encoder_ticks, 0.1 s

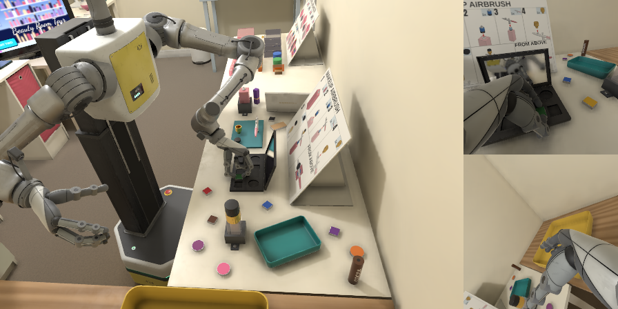R joints -47 45 60 123 -87 43 -113, 348 -550 284, 78 55 -30, 52 -84 -17, 104, tips 9 -10 133, 25 112 135, 7 113 135, -11 113 131. L joints 76 20 -89 109 -158 80 -40, 509 -135 14, 16 -49 -86, -97 -25 -4, 8, tips 17 -33 123, 18 -69 124, 7 -47 73, -11 -44 65. Torso joints 690. Base. Camera 803 -876 778, -30 71 -64, 95 30 -10
1510,2562,2727,3442,1053,2533,758,104,9,-10,133,25,112,135,7,113,135,-11,113,131,2911,2276,1037,3291,255,2963,1595,8,17,-33,123,18,-69,124,7,-47,73,-11,-44,65,690,0,0,2048

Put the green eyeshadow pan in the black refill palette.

1510,2562,2727,3442,1053,2533,758,104,9,-10,133,25,112,135,7,113,135,-11,113,131,2909,2274,1035,3288,251,2961,1596,0,18,-37,122,18,-65,123,7,-47,73,-11,-44,65,690,0,0,2048
